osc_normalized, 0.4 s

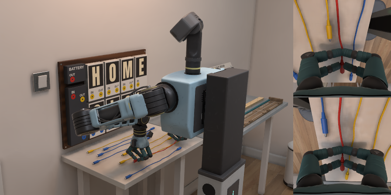R 277 -267 16, 0 0 -100, 100 4 0, 0, tips 19 -4 106, 19 6 107, -19 10 107, -19 -9 107. L 276 64 23, 0 0 -100, -100 1 0, 0, tips 19 4 107, 19 -5 106, -19 -10 107, -19 10 106. Base. Camera -662 1184 741, 60 -75 -27, -78 -63 1

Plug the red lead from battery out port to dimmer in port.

[-0.002, 0.003, 0.014, 0.000, 0.000, 0.000, 1.00, 0.000, 0.000, 0.000, 0.000, 0.000, 0.000, 0.000, 0.000, 0.000, 0.000, 0.000, 0.000, -0.002, 0.000, 0.001, 0.000, 0.000, 0.000, 0.99, 0.000, 0.000, 0.000, 0.000, 0.000, 0.000, 0.000, 0.000, 0.000, 0.000, 0.000, 0.000, 0.000, 0.000, 0.000]
